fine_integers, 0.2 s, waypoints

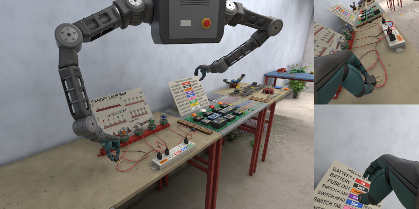R 318 -272 326, 57 10 -82, 80 15 58, 42, tips 15 18 124, 24 75 126, 6 75 125, -10 40 66. L -133 415 79, -9 -7 -99, -67 74 1, 9, tips 15 -30 124, 16 -63 125, 6 -44 63, -10 -42 56. Base. Camera -909 444 588, 90 -28 -32, -31 -95 -2
31840,-27217,32602,17102,20535,6475,4206,1515,1804,12447,2350,7514,12575,636,7508,12482,-984,4011,6591,-13343,41547,7949,10971,-28237,527,872,1530,-2992,12374,1574,-6327,12487,649,-4400,6280,-1001,-4246,5569,0,0,0

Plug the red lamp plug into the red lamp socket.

31807,-27238,32610,17102,20528,6467,4161,1487,1767,12448,2353,7510,12577,639,7503,12484,-986,4026,6571,-11410,42195,9042,14622,-28432,-552,0,1726,-4795,11804,1829,-4603,11907,645,-4402,6271,-998,-4211,5627,3,-7,0
